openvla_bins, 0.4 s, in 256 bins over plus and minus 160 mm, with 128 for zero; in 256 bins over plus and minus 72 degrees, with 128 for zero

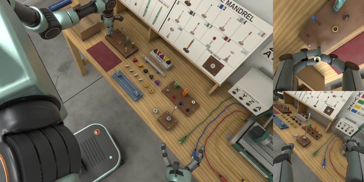R 178 224 715, 32 -61 72, 92 2 -40, 126, tips 0 -75 146, 12 74 147, -12 74 147. L -163 -362 1126, -7 35 93, -6 93 -36, 5, tips 0 12 129, 12 -10 130, -12 -10 130. Base. Camera 927, 4 -44 -90

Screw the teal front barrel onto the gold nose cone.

128 128 128 128 128 128 255 128 128 128 128 128 128 128 128 128 127 128 128 122 160 196 0 128 127 128 128 128 128 128 128 128 128 128 128
